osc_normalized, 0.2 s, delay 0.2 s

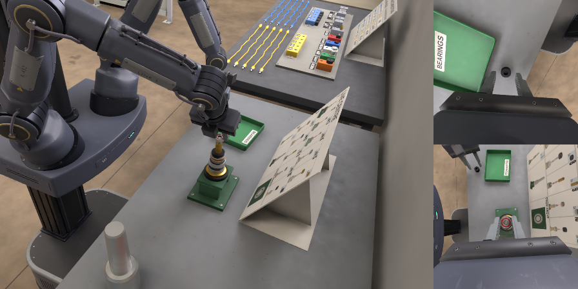R 497 3 208, 0 50 -87, 100 0 0, 25. L 360 294 38, 0 0 -100, -98 -18 0, 43. Base. Camera 715 -659 747, -25 73 -64, 92 38 8

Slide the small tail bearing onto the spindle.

[0.001, 0.000, -0.032, 0.000, 0.000, 0.000, 1.00, 0.001, -0.003, -0.065, 0.000, 0.000, 0.000, 0.22, 0.000, 0.000, 0.000]
